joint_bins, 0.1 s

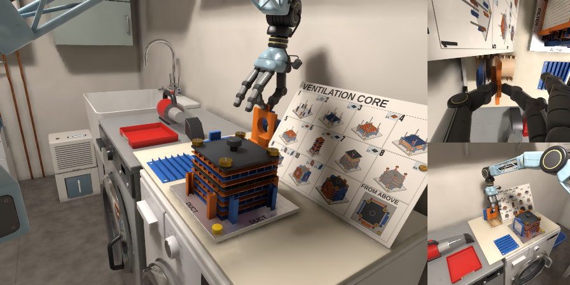R joints 16 53 23 60 -17 76 -157, 895 -64 197, -9 4 -100, -94 32 10, 3, tips 0 -14 175, 30 95 176, 0 13 177, -30 97 176. Torso joints 530. Base. Camera 92 -519 402, 71 60 -36, 65 -76 3

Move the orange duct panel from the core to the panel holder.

128 128 128 129 128 127 128 0 128 128 128 128 128 128 128 128 128 128 128 128 128 128 128 128
